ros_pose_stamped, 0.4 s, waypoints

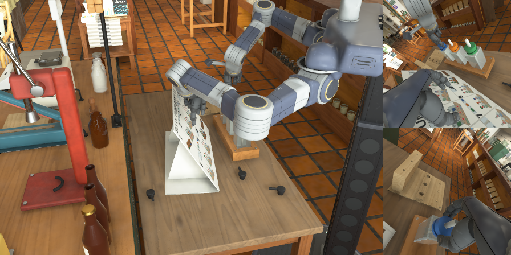R 450 -111 172, 0 -1 -100, 34 -94 1, 38, tips 15 19 124, 24 72 125, 7 73 125, -10 43 56, -22 42 51. L 459 224 225, 0 0 -100, -7 100 0, 60, tips 15 -9 125, 24 -84 126, 7 -84 126, -10 -40 66, -21 -39 60. Base. Camera 34 1259 861, 34 -78 -52, -92 -39 -2
right_pose: {position: {x: 0.4499, y: -0.1107, z: 0.1717}, orientation: {x: 0.985, y: 0.171, z: 0.000, w: 0.004}}
right_gripper: {position: 0.0380}
right_thumb: {thumb_x: 0.0151, thumb_y: 0.0195, thumb_z: 0.1241}
right_index: {index_x: 0.0236, index_y: 0.0719, index_z: 0.1249}
right_middle: {middle_x: 0.0066, middle_y: 0.0731, middle_z: 0.1251}
right_ring: {ring_x: -0.0100, ring_y: 0.0427, ring_z: 0.0559}
right_little: {little_x: -0.0219, little_y: 0.0422, little_z: 0.0506}
left_pose: {position: {x: 0.4593, y: 0.2242, z: 0.2252}, orientation: {x: 0.037, y: -0.999, z: 0.001, w: 0.000}}
left_gripper: {position: 0.0598}
left_thumb: {thumb_x: 0.0152, thumb_y: -0.0092, thumb_z: 0.1246}
left_index: {index_x: 0.0239, index_y: -0.0838, index_z: 0.1257}
left_middle: {middle_x: 0.0065, middle_y: -0.0842, middle_z: 0.1258}
left_ring: {ring_x: -0.0098, ring_y: -0.0400, ring_z: 0.0663}
left_little: {little_x: -0.0214, little_y: -0.0395, little_z: 0.0596}
base: {forward: 0.0000, left: 0.0000, turn_left: 0.000}

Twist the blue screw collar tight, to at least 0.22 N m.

right_pose: {position: {x: 0.4489, y: -0.1103, z: 0.1732}, orientation: {x: 0.985, y: 0.171, z: 0.000, w: 0.004}}
right_gripper: {position: 0.0375}
right_thumb: {thumb_x: 0.0150, thumb_y: 0.0183, thumb_z: 0.1241}
right_index: {index_x: 0.0238, index_y: 0.0730, index_z: 0.1249}
right_middle: {middle_x: 0.0064, middle_y: 0.0742, middle_z: 0.1251}
right_ring: {ring_x: -0.0105, ring_y: 0.0422, ring_z: 0.0565}
right_little: {little_x: -0.0215, little_y: 0.0422, little_z: 0.0505}
left_pose: {position: {x: 0.4593, y: 0.2244, z: 0.2251}, orientation: {x: 0.037, y: -0.999, z: 0.000, w: 0.000}}
left_gripper: {position: 0.0601}
left_thumb: {thumb_x: 0.0157, thumb_y: -0.0095, thumb_z: 0.1246}
left_index: {index_x: 0.0238, index_y: -0.0843, index_z: 0.1257}
left_middle: {middle_x: 0.0066, middle_y: -0.0844, middle_z: 0.1258}
left_ring: {ring_x: -0.0098, ring_y: -0.0400, ring_z: 0.0660}
left_little: {little_x: -0.0209, little_y: -0.0396, little_z: 0.0589}
base: {forward: 0.0000, left: 0.0001, turn_left: 0.000}
